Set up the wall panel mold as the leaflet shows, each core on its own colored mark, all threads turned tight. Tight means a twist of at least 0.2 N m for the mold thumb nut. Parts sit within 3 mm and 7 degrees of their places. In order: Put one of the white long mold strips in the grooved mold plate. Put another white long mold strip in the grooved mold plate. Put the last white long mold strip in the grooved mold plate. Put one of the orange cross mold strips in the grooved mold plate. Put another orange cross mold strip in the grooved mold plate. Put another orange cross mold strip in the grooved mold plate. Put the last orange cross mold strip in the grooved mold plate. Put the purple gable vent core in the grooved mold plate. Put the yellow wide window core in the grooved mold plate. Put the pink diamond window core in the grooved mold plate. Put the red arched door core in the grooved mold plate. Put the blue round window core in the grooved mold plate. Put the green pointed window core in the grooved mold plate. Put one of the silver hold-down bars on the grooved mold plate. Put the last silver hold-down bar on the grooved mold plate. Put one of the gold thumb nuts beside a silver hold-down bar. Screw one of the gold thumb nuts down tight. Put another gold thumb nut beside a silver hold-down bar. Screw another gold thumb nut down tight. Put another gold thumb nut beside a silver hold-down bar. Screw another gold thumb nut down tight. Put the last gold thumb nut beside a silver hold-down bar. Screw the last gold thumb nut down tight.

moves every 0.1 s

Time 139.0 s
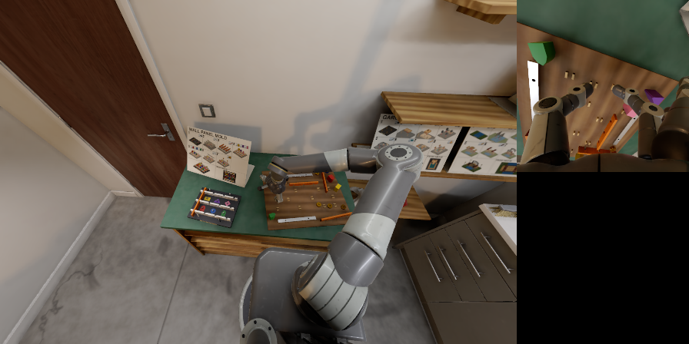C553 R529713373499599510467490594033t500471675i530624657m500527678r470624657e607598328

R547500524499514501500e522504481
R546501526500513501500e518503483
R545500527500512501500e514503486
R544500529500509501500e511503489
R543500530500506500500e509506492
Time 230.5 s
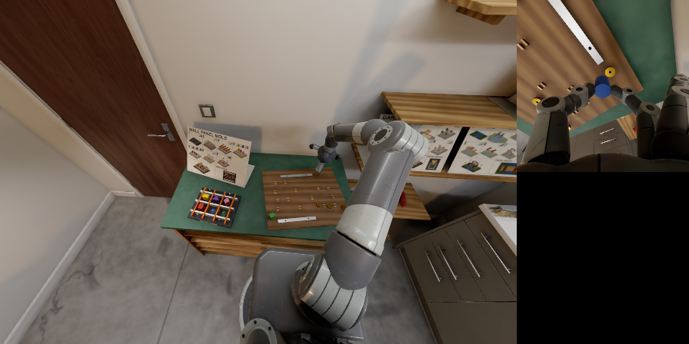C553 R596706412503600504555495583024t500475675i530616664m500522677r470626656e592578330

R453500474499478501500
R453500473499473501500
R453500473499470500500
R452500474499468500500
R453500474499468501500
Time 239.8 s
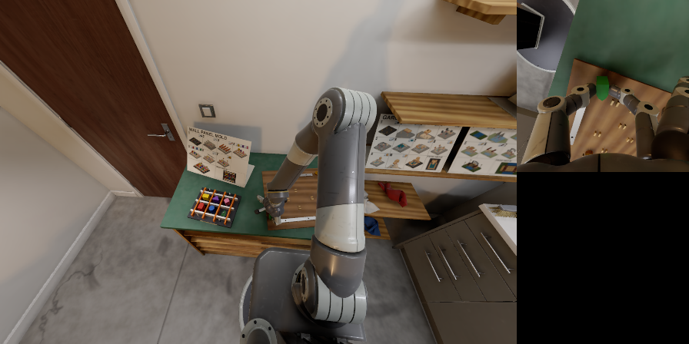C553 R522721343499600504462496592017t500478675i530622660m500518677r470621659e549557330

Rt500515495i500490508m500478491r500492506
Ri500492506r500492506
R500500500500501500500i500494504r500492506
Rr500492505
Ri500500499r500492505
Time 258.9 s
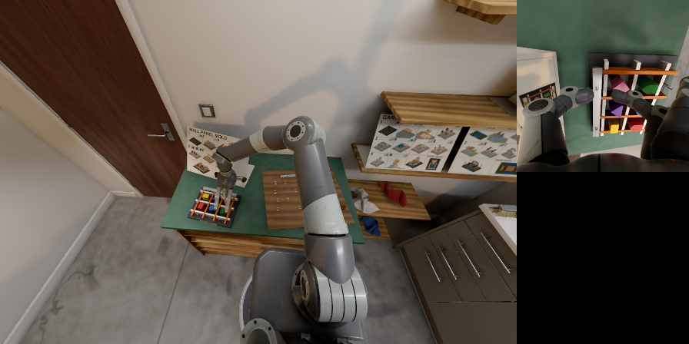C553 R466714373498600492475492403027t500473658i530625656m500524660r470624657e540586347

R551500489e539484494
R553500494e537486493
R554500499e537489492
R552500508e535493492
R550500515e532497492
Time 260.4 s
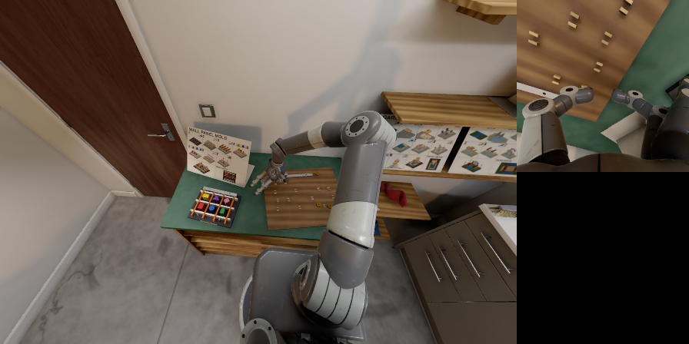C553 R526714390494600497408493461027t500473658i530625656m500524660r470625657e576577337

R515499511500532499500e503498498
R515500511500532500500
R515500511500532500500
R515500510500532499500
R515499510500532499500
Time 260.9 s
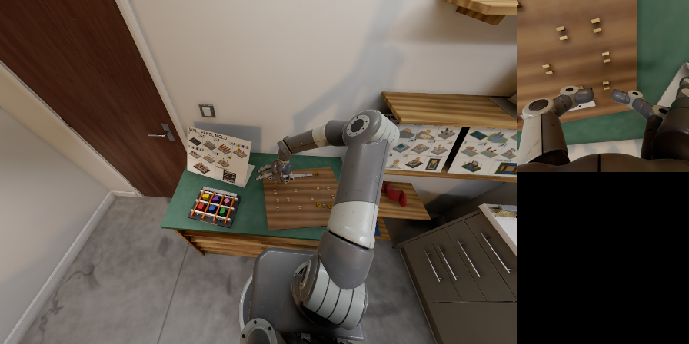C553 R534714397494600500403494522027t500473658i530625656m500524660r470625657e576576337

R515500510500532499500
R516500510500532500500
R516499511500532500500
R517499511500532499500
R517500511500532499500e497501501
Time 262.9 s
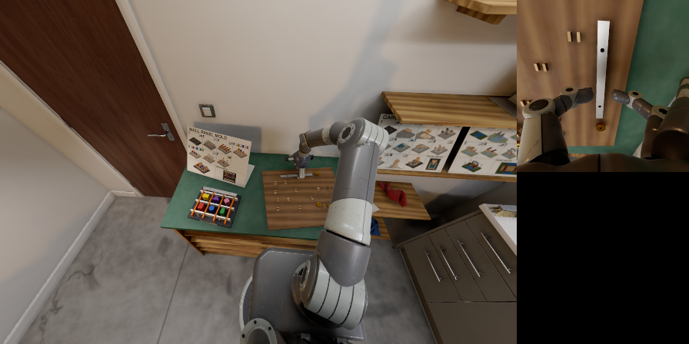C553 R566721416499600504492496600027t500473658i530625656m500524660r470625657e577585341

R501517499
R500515500
R500512500
R500509500
R500506500
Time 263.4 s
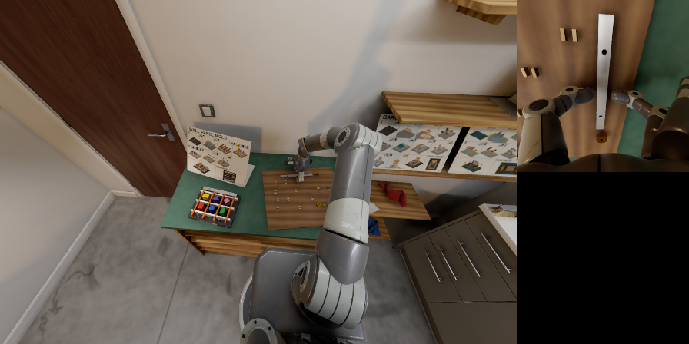C553 R567728416499600504492496600027t500473658i530625656m500524660r470625657e577590343

R499505500
hold
hold
hold
Rt500505500m500495500
R500500499500501500500
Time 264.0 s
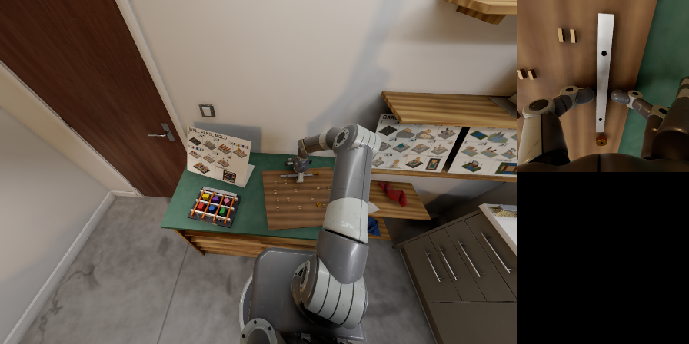C553 R566730416499600504492496600026t500474658i530625656m500523660r470625657e577591343

R500500499500500500500t500505500m500495500
R500500500t500504500m500495500
Rt500503500m500495500
R500500500500501500500t500503500m500495500
R500500500500500500500t500504500m500495500
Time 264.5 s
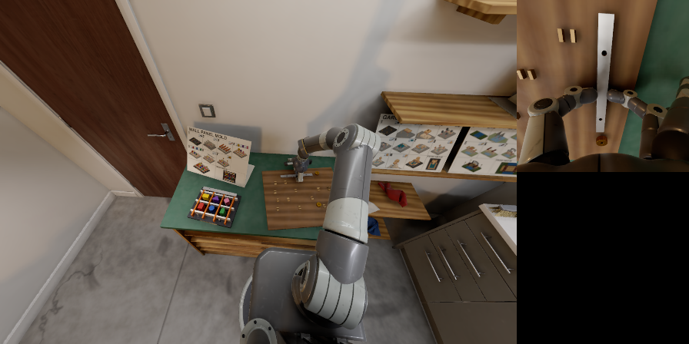C553 R566730416499600504493496600013t500480658i530625656m500516661r470625657e577591343

Rt500500499m500499499
Rt500502498i500497503m500495497r500498502
R500500500500501500500i500494505r500496503
Rt500503498i500494505m500494497r500496504
Rr500497503
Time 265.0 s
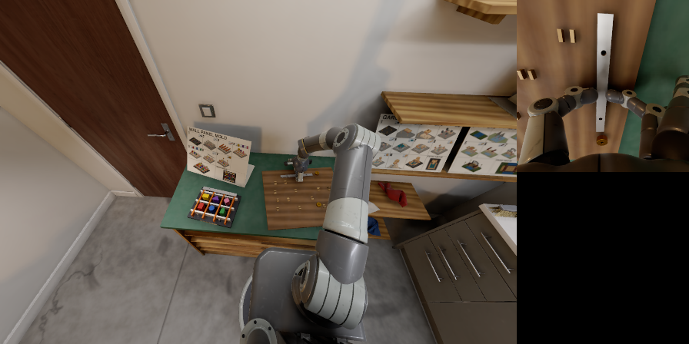C553 R566729416499600504493496600011t500480658i530620661m500514660r470621660e576591343

Rt500503499i500496503m500494498r500495504
Rt500504498i500495504m500493497r500497502
Ri500508493r500504496
Ri500509492r500504497
hold
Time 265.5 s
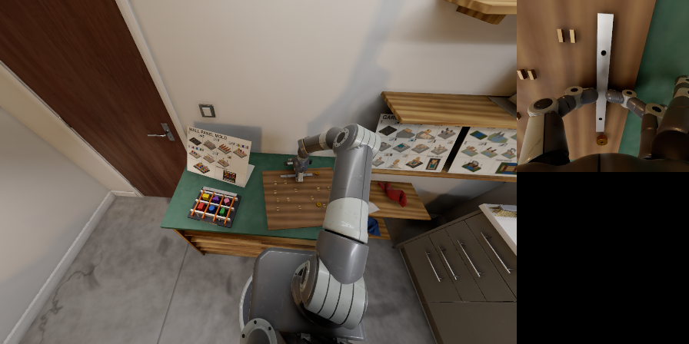C553 R566729416499600504493496600010t500480658i530623659m500514660r470617664e576591343

Rr500504497
Rr500504497
Rr500504497
Rr500504497
hold
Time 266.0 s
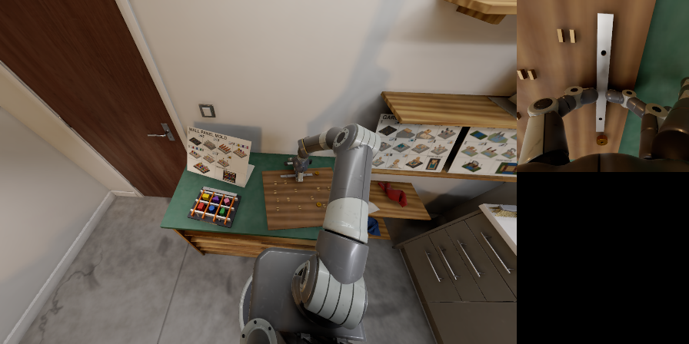C553 R566729416499600504493496600010t500480658i530626655m500514660r470622660e576591343

hold
hold
R500496499
R500490499500499500500
R500481500
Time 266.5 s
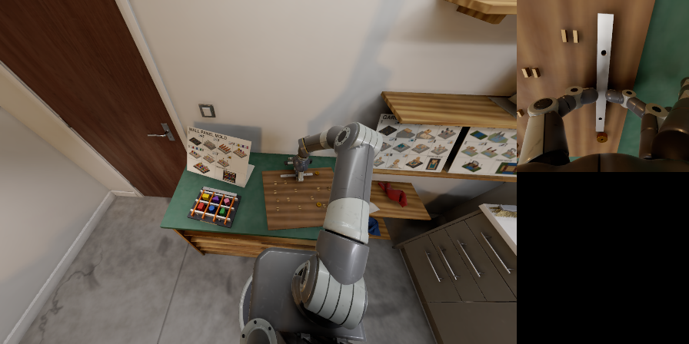C553 R566727415499600504492496600010t500480658i530626655m500514660r470623658e577590343

R497475498
R486472489e499474490
R474473479e493468488
R466481472500501500500
R460492468
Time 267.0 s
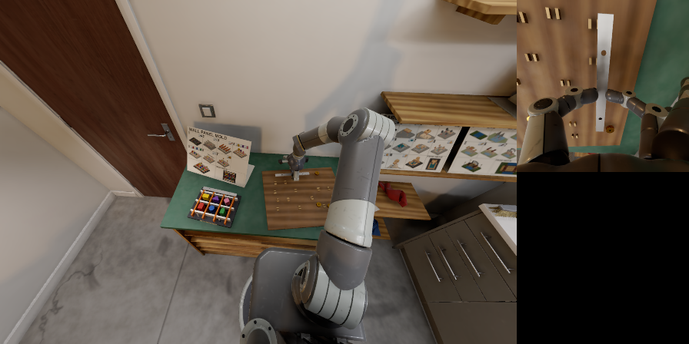C553 R554714406499600505493495600010t500480658i530626655m500514660r470623658e573575337

R458498467499502500500
R459499467499503500500
R459499466499504500500
R458499466499504500500
R458499467500504500500
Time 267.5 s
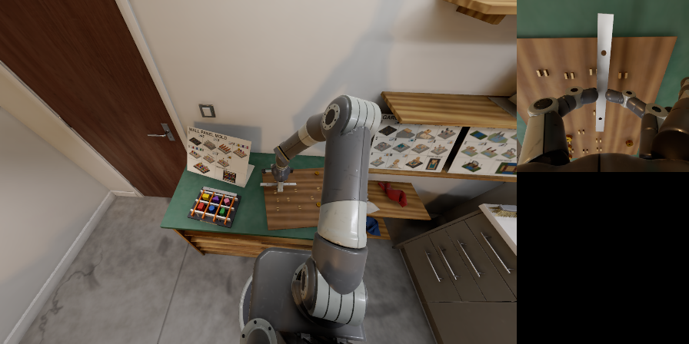C553 R531714387500600505500495600010t500480658i530626655m500514660r470623658e557564334

R458499467500504501500
R458499467499504500500
R457499468499504500500
R457499469499505500500
R457499469499505500500
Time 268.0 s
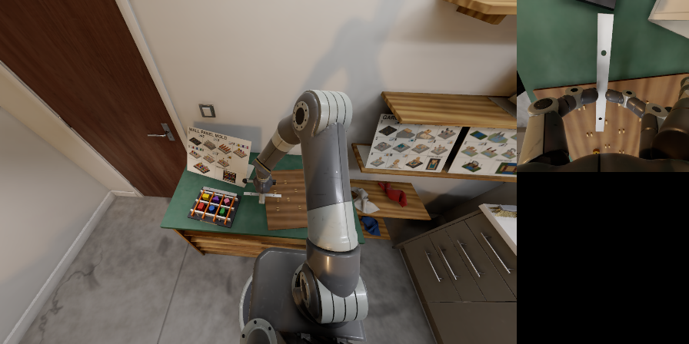C553 R507714369500600504509496600010t500480658i530626655m500514660r470623658e538558330

R456499471500504500500e465495490
R454499472500504500500e465496489
R453499474500504500500e465498488
R453498476500504500500
R452498478500504501500
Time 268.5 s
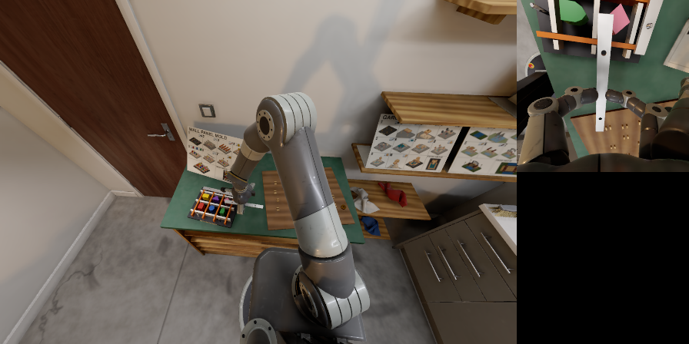C553 R481713355500600504517496598010t500480658i530626655m500514660r470623658e518556323

R450498480500504501500
R450499482500504500500
R449499484500503500500
R449500485500502500500
R450502486
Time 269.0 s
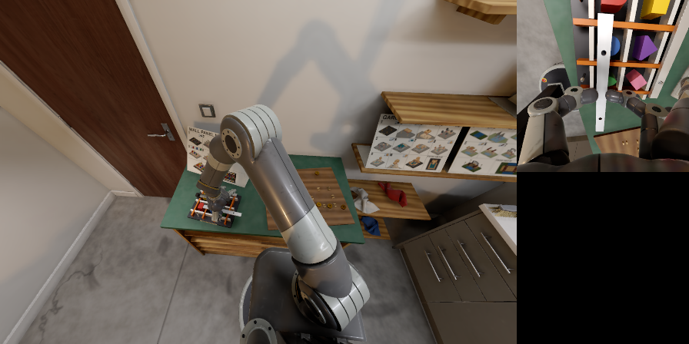C553 R453713346501600504524496597010t500480658i530626655m500514660r470623658e500559317

R454503487500501501500e477514495
R460504489500500501500
R471504493
R482503496
R492502498
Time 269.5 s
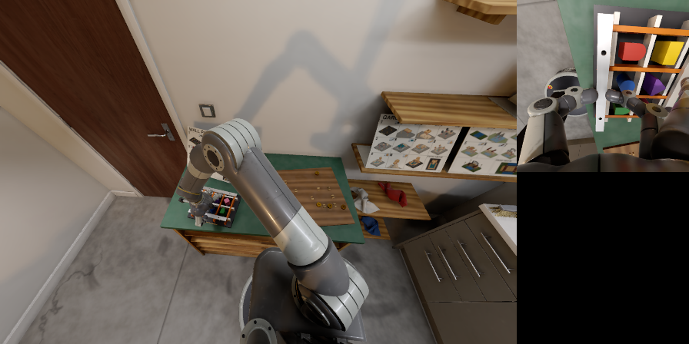C553 R436715341501600504524496597010t500480658i530626655m500514660r470623658e490566314

hold
hold
hold
R500503500502501499500
R501507501504501498500
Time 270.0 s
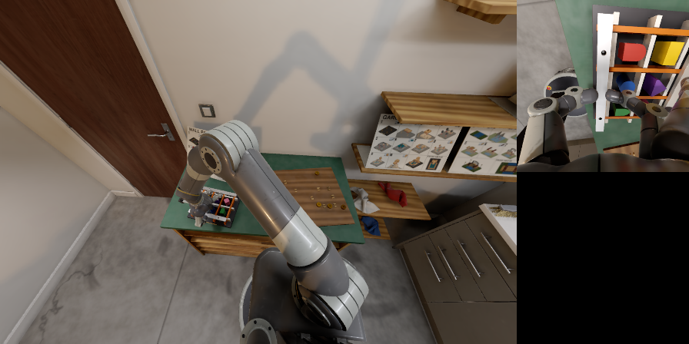C553 R436716341501600506524494597010t500480658i530626655m500514660r470623658e488566313

R500507500503500499500
R500506500
R501506500
R501506500
R500505500
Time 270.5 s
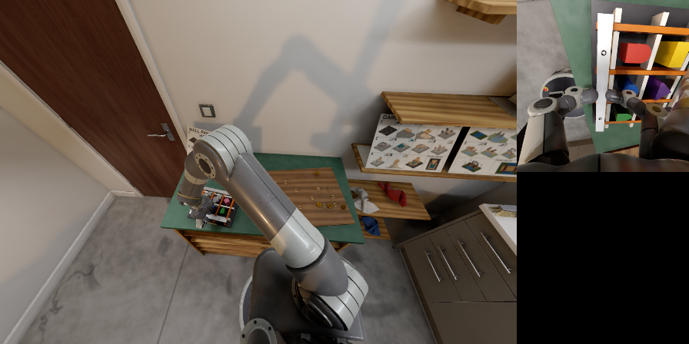C553 R437720341502600508524492597010t500480658i530626655m500514660r470623658e485569312

R500504500
hold
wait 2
R500499500t500502499m500497498r500502499
Rt500501500m500499500r500501500
R500498500t500498500m500502500r500499500
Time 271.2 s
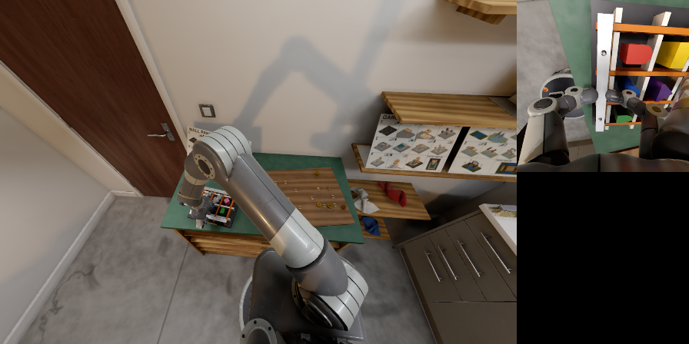C553 R436721341502600508524492597010t500480658i530626655m500514660r470624657e485569312

Rt500497500m500503500r500499501
R501498500t500494500m500507500
R501497500t500488501i500499501m500513500r500501499
R500491500t500491501
R503483500t500494500r500501499
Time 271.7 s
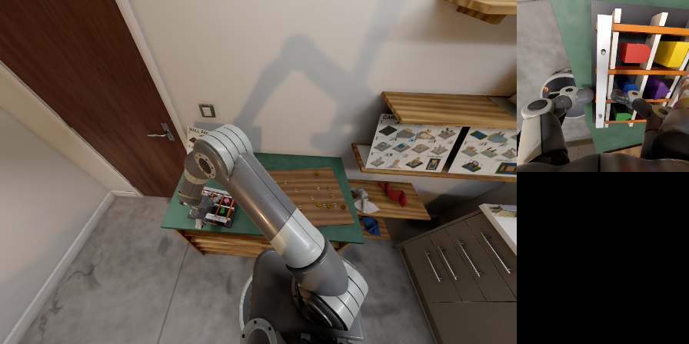C553 R436718341502600508524492597031t500471658i530625656m500525660r470621660e486568312

R516479502r500503497
R532480504r500503497
R543486507r500505496
R550494507
R552499507500498499500r500505496
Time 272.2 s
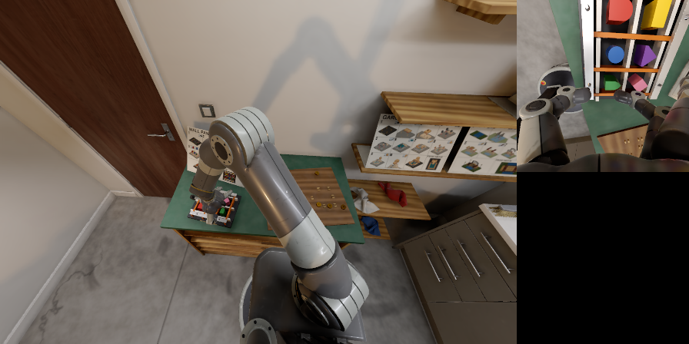C553 R454710344501600508524492597036t500469658i530625656m500528660r470622659e497557312

R553500508500496499500
R553500507499494500500e531490512
R553500507499494500500e533491513
R553500508499494500500
R552500507499493500500
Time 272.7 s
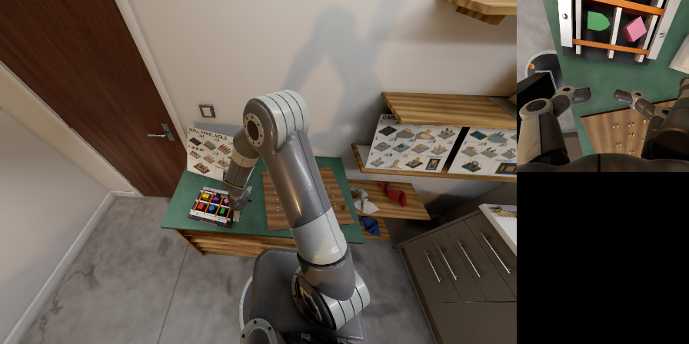C553 R483710348501600508514492599036t500469658i530625656m500528660r470625657e513551317

R552500507500492500500
R553500507500492499500
R553500507499492499500
R553500508499492500500
R553500508499492500500
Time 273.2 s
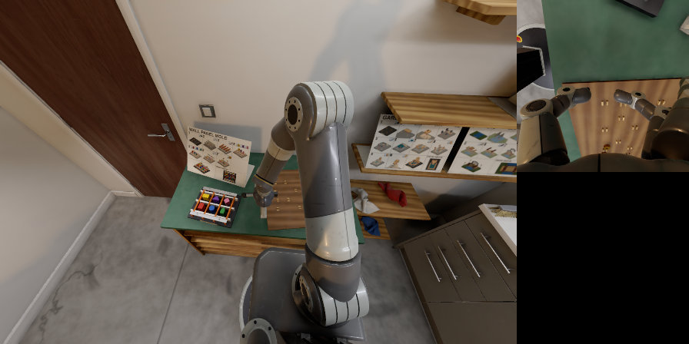C553 R513710352499600507498493600036t500469658i530625656m500528660r470625657e534548321

R552500507499491500500
R552500507500491500500
R552500507500492500500
R553500507499493499500e551504496
R553500507499493499500
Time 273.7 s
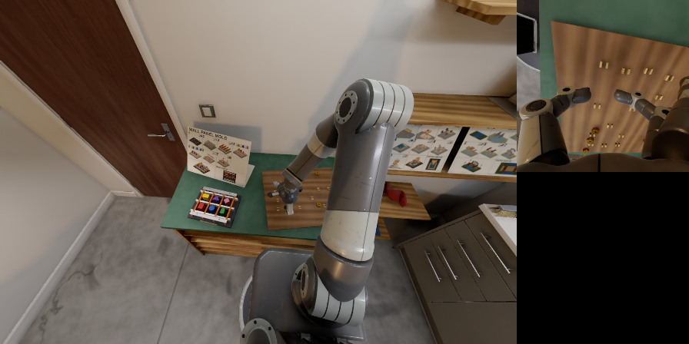C553 R542710356498600506481494598036t500469658i530625656m500528660r470625657e560549321

R553500508500493500500
R552500508500493500500
R552500507499494500500
R552500507499495500500
R552503507500496500500
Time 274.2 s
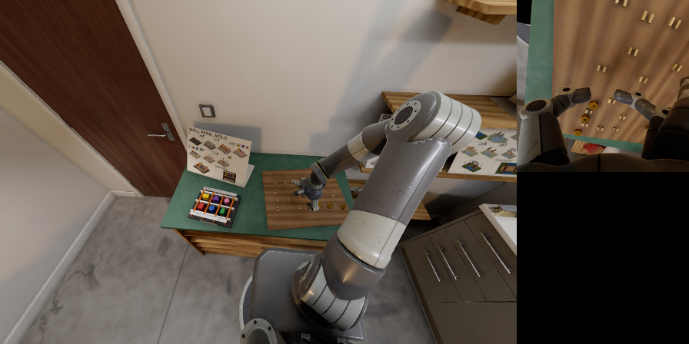C553 R571710360498600504468495595036t500469658i530625656m500528660r470625657e586553314

R551506507500497500500
R542514506
R532520505
R518520503
R507515501501500499500
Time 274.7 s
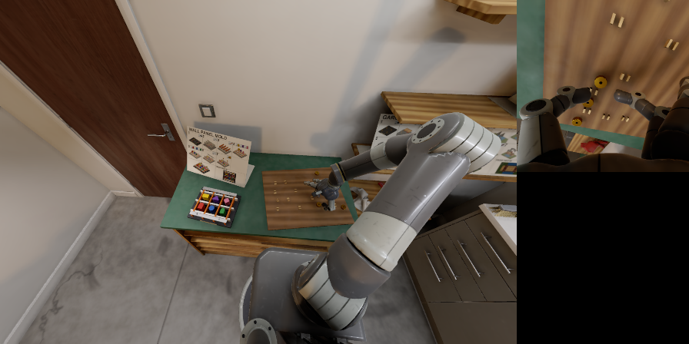C553 R591718363497600504466495594036t500469658i530625656m500528660r470625657e600563312

R501508500
hold
hold
hold
R499507499
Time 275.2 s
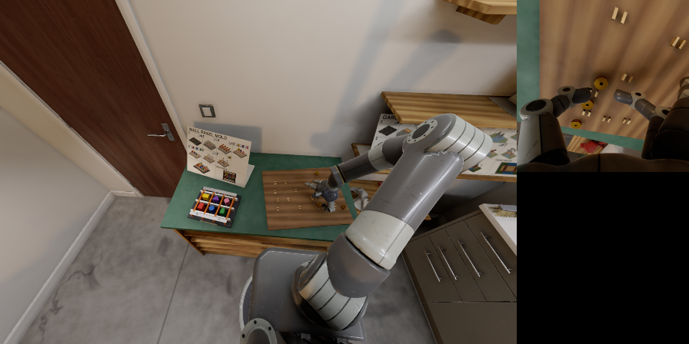C553 R592720363498600505466495594036t500469658i530625656m500528660r470625657e599564314

R499515499
R499517500
R500514500e501510508
R500511499e502509506
R500509499
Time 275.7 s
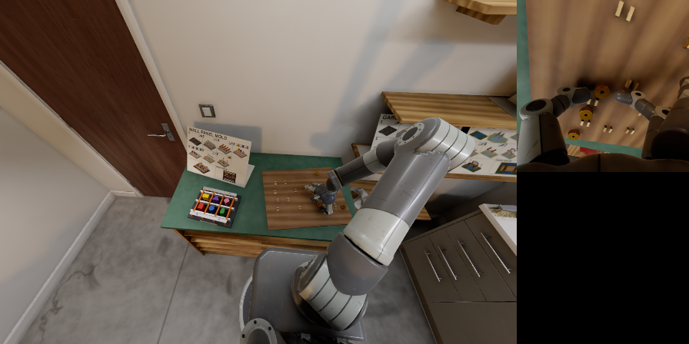C553 R591728363498600505466495594036t500469658i530625656m500528660r470625657e600569318

R500507500
R500505501
hold
hold
R500501500500501500500t500504500m500496500
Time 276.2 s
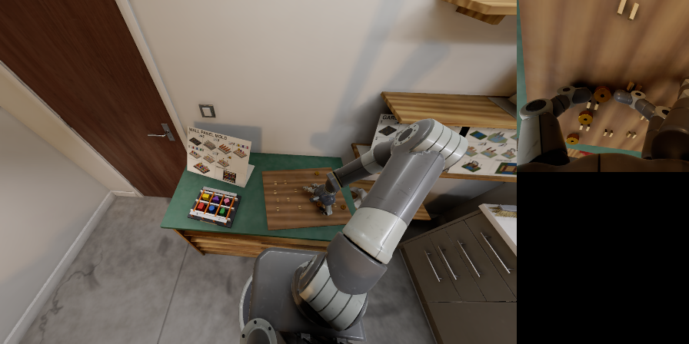C553 R591730363498600505466495594036t500469658i530625656m500528660r470625657e600571320

Rt500505500m500495500
R500501500500500500500m500495500
R500500500500499500500t500504500m500495500
Rm500495500
R500500500500501500500t500503500m500495500
